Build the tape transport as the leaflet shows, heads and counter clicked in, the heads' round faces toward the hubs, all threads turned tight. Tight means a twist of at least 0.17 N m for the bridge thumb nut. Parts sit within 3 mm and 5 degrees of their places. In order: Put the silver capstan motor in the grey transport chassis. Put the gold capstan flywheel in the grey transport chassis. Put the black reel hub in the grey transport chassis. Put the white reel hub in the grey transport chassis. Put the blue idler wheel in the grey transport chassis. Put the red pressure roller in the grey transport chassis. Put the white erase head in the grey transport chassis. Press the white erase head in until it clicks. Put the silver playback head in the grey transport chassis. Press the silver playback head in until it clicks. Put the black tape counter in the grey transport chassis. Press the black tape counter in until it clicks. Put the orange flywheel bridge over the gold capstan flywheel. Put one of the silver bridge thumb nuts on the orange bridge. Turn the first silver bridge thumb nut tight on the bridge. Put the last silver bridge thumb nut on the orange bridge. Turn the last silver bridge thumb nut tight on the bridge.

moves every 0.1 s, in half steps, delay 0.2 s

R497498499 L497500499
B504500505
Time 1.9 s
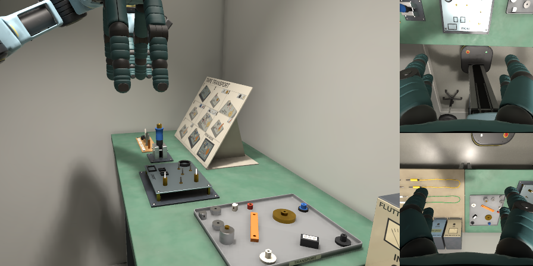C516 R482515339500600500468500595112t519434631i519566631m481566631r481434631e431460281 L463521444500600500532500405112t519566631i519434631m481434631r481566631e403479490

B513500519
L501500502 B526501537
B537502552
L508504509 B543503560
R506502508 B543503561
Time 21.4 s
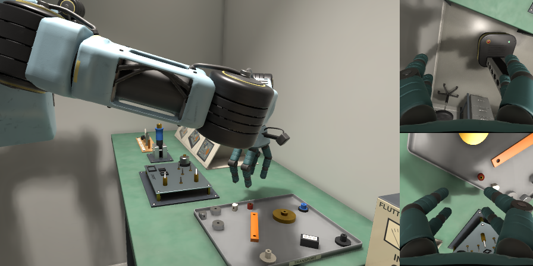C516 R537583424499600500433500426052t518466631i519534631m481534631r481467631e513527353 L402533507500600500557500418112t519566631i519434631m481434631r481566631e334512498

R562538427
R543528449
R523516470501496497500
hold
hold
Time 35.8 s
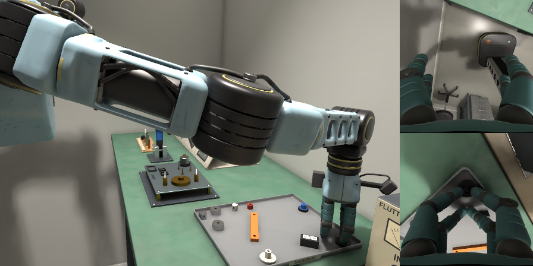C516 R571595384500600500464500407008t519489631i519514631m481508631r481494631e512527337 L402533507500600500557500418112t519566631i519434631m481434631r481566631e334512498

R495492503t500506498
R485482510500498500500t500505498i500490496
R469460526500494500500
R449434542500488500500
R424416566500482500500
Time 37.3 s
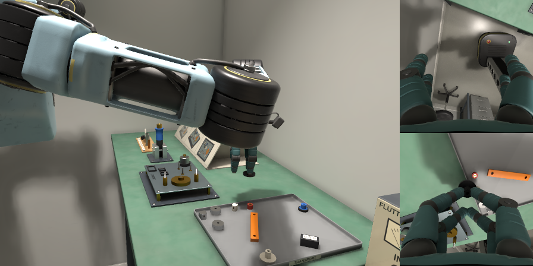C516 R526575424501600499498499400006t519490631i519513630m481507630r481495631e513525347 L402533507500600500557500418112t519566631i519434631m481434631r481566631e334512498

R365498615501470502500
R370500611501470502500
R377506607503472501500
R393516591503476501500
R414526572503480501500
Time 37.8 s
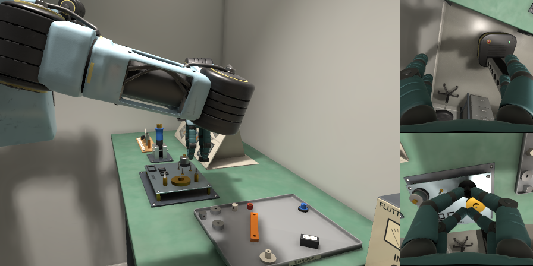C516 R499575448500600499519499402006t519490631i519513630m481507630r481495631e510527370 L402533507500600500557500418112t519566631i519434631m481434631r481566631e334512498

R438530551
R462528530503492501500
R480520513
hold
hold
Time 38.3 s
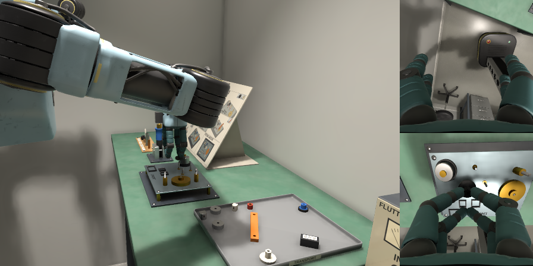C516 R485580461500600500530500404006t519490631i519513630m481507630r481495631e502529386 L402533507500600500557500418112t519566631i519434631m481434631r481566631e334512498

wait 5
R501498497
hold
hold
R501500497500496500500
R501500497500492500500
R501502497500488500500
R501502497500484500500
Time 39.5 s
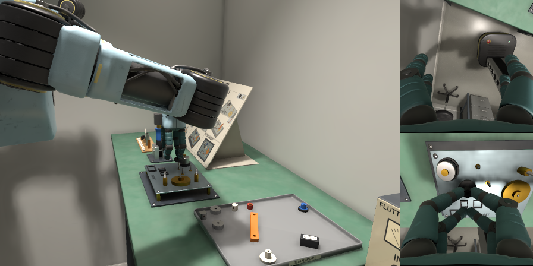C516 R484581462500600500530500405006t519490631i519513630m481507630r481495631e501529387 L402533507500600500557500418112t519566631i519434631m481434631r481566631e334512498

R501504497500486500500
R499504496
R498508497
R498510497
R499512498
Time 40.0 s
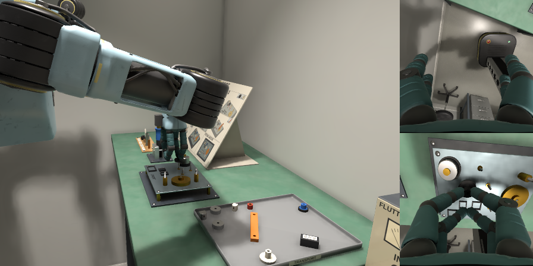C516 R485582462500600500539500408006t519490631i519513630m481507630r481495631e501529387 L402533507500600500557500418112t519566631i519434631m481434631r481566631e334512498

R501512497
R501512497
R501512497
R499514498
R498514497
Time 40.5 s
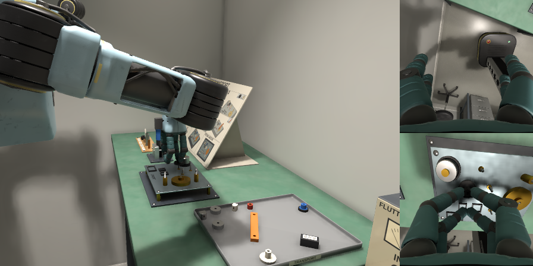C516 R485585462500600500539500408006t519490631i519513630m481507630r481495631e501530386 L402533507500600500557500418112t519566631i519434631m481434631r481566631e334512498

R498514497
R501512497
R501510497
hold
hold
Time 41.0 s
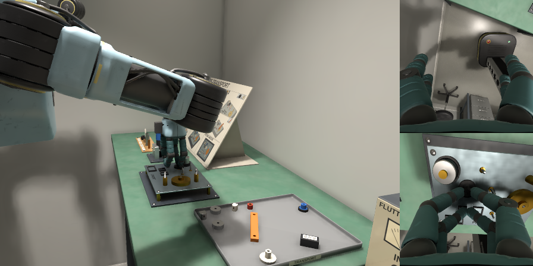C516 R484587462500600500539500408006t519490631i519513630m481507630r481495631e500531386 L402533507500600500557500418112t519566631i519434631m481434631r481566631e334512498

hold
Rt500504499i500492497m500494497r500507497
Rt500501500i500497499m500498499r500502499
Rt500499500i500501500m500501500r500499500
Rt500497500i500504500m500503500r500497500
Rt500495500i500505500m500505500r500495500
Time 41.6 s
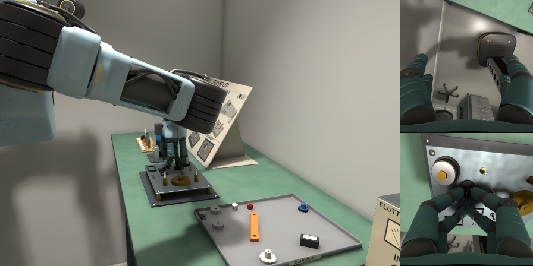C516 R484588462500600500539500408007t519490631i519513630m481507630r481495631e500531386 L402533507500600500557500418112t519566631i519434631m481434631r481566631e334512498

Rt500492500i500508500m500508500r500489500
Rt500495500i500504500
Ri500500501m500505500
hold
Ri500498500m500502500
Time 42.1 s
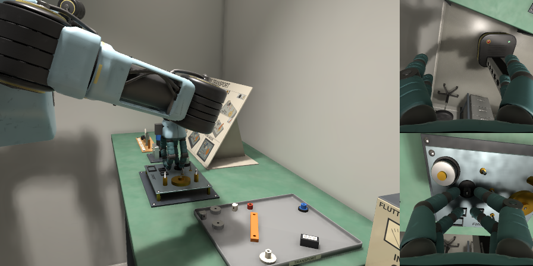C516 R485588462500600500539500408021t519482631i519520631m481515631r481486631e500532386 L402533507500600500557500418112t519566631i519434631m481434631r481566631e334512498

R501496497i500499500
R501486497
R501472497
R502450492500502500500
R504430485500504500500
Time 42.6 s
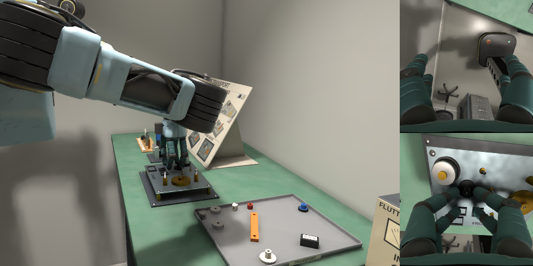C516 R485587462500600500539500408020t519482631i519518631m481518631r481483631e500531386 L402533507500600500557500418112t519566631i519434631m481434631r481566631e334512498

R514426467500512500500
R525436444500522500500
R541458414500534500500
R555476388500544500500
R567490366498552501500
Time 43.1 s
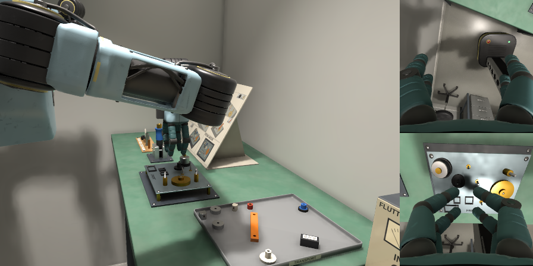C516 R487575456500600501532501405020t519482631i519518631m481518631r481483631e504527383 L402533507500600500557500418112t519566631i519434631m481434631r481566631e334512498

R572498353498558501500
R576500348498562501500
R578500344497562499500
R580500343497562499500
R580504343498562501500
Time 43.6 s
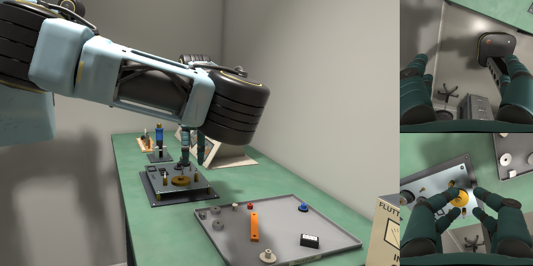C516 R501573429500600501495501400020t519482631i519518631m481518631r481483631e513527357 L402533507500600500557500418112t519566631i519434631m481434631r481566631e334512498

R581512344498564501500
R583524343498564501500
R581540344497562499500
R580554350497558499500
R571560365497552499500
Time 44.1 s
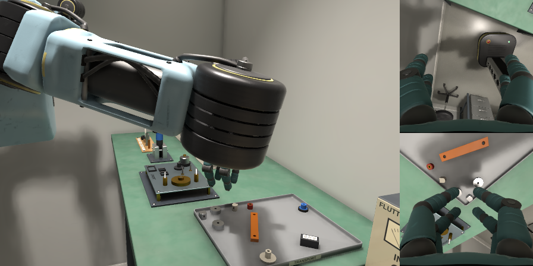C516 R518575399500600501453501412020t519482631i519518631m481518631r481483631e509523325 L402533507500600500557500418112t519566631i519434631m481434631r481566631e334512498

R561560387497544499500
R545548417499534498500
R530534444499522498500
R515518468
R506508484500506500500
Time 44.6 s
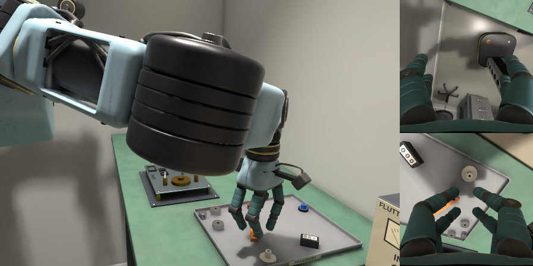C516 R531587375500600501427500432020t519482631i519518631m481518631r481483631e500518307 L402533507500600500557500418112t519566631i519434631m481434631r481566631e334512498

hold
hold
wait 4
R497500502
hold
hold
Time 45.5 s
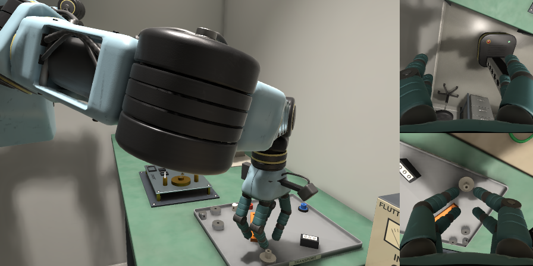C516 R532588372500600500424500435020t519482631i519518631m481518631r481483631e498517305 L402533507500600500557500418112t519566631i519434631m481434631r481566631e334512498

hold
R499498498
hold
R499500498
R499504498499500498500
R498512497
R498522497
R496530498
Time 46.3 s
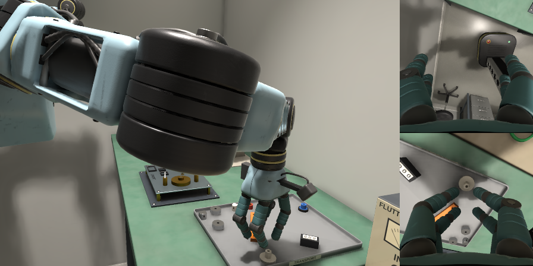C516 R532589372500600500424500435020t519482631i519518631m481518631r481483631e498518305 L402533507500600500557500418112t519566631i519434631m481434631r481566631e334512498

R497530499
R499526498
R499516498
hold
hold
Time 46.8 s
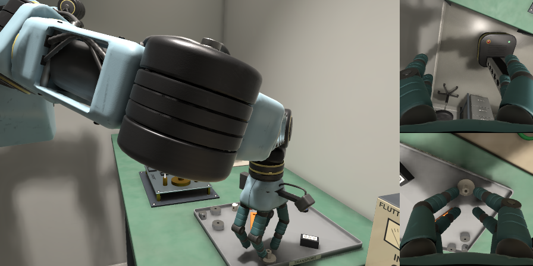C516 R532594372500600500424500434020t519482631i519518631m481518631r481483631e499519306 L402533507500600500557500418112t519566631i519434631m481434631r481566631e334512498

hold
Rt500505500i500495500m500496500r500505500
hold
Rt500505500i500495500r500505500
Rt500505500i500495500m500496500r500505500
Rt500505500i500495500m500496500r500505500
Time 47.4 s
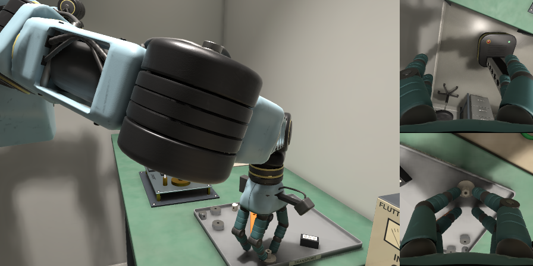C516 R532595372501600500424500434013t519485631i519515631m481515631r481485631e499519306 L402533507500600500557500418112t519566631i519434631m481434631r481566631e334512498

Rt500501500i500499500r500505500
Rt500499499m500496500r500505500
Rm500496500r500505500
hold
Rm500496500
